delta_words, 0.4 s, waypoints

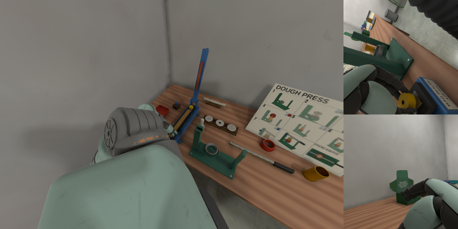R 501 451 -255, 38 47 80, 89 -43 -17, 81, tips 13 -10 103, 18 89 104, 3 90 105. L -43 562 364, 15 96 25, -86 0 52, 23, tips 13 -20 104, 18 -56 106, 3 -56 106. Base. Head 68 46. Camera 644, -5 74 67, 100 7 0

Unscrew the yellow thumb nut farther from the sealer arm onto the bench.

R up 1 tipaway 0 L left 4 near 4 cw 8 open 4t500502500i500498500m500498500 B501500500 E500500
